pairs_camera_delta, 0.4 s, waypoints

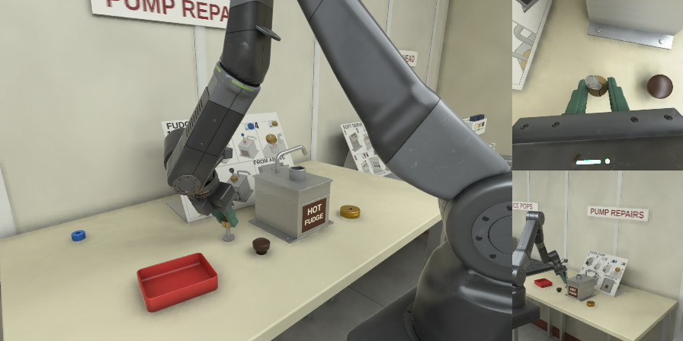R -70 118 742, 31 69 66, 83 15 -54, 29. Base. Camera 373, -1 -96 -28

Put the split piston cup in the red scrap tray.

position x=-5 y=-113 z=-37 rotation rx=+0.0 ry=+0.1 rz=-0.1 grip=-29 | base forward=+0 left=+0 turn_left=+0.0
